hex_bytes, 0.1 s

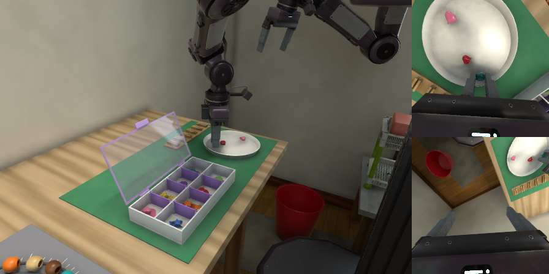R 227 103 950, -18 97 19, -79 -2 -61, 110. L 40 354 730, 0 100 0, 12 0 -99, 19. Camera 1169, 1 42 91, 100 -3 0

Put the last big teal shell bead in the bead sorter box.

8008008008008008000007CC8997B98057FD8A7FF5
